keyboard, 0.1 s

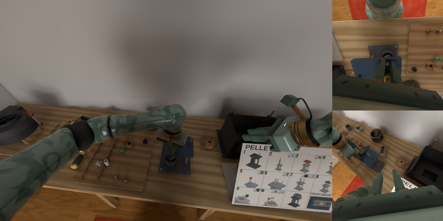R 283 351 261, -40 76 51, 79 0 62, 27. L 21 503 294, -1 100 -1, -93 0 37, 15. Base. Camera 699, 0 67 74, 100 0 0

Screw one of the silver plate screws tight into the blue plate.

L> f1 q12
